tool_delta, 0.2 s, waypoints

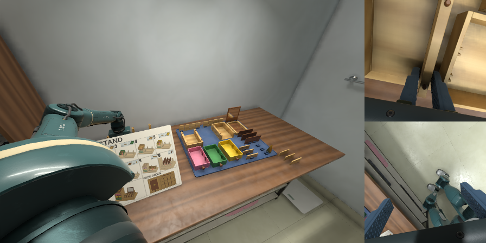R 432 205 -7, 0 100 -1, 0 -1 -100, 110. L -351 570 582, -1 100 0, 94 0 34, 20. Base. Head 40 34. Camera 625, 0 56 83, 100 0 0

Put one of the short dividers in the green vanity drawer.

L500500485500500500500 B500500500
